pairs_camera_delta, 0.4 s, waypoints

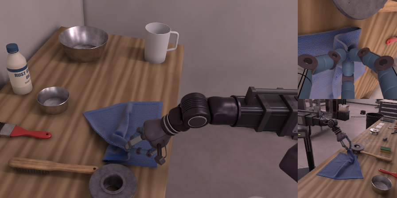R -53 147 845, -70 48 53, -63 -77 -13, 4, tips 0 -10 146, 8 6 147, -8 6 147. Camera 733, 8 -76 -64

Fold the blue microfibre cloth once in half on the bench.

position x=+31 y=+28 z=+14 rotation rx=-2.0 ry=+7.2 rz=-8.9 grip=+21 thumb thumb_x=+0 thumb_y=+23 thumb_z=-15 index index_x=-29 index_y=-18 index_z=-25 middle middle_x=+29 middle_y=-18 middle_z=-24
